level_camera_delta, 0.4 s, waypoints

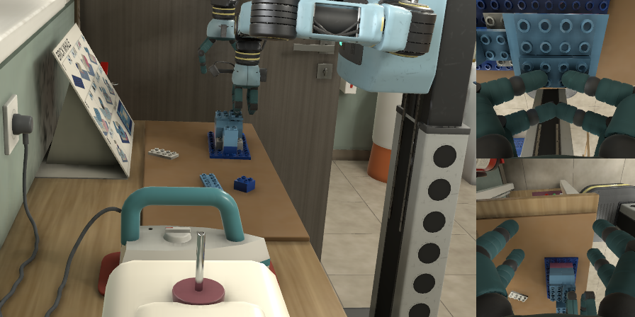R -26 350 1830, 0 100 0, 100 0 7, 77, tips 19 -46 131, 19 47 131, -19 46 131, -19 -45 131. L 39 429 1627, 0 100 0, -7 0 100, 12, tips 19 13 109, 19 -15 109, -19 -5 108, -19 6 108. Base. Camera 506, 2 31 95, 100 -6 0

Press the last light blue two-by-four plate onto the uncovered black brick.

R500500500500500500499t500500500i500500500m500500500r500500500 L499497501500500500488t500495497i500508495m500505496r500495497 B500500500
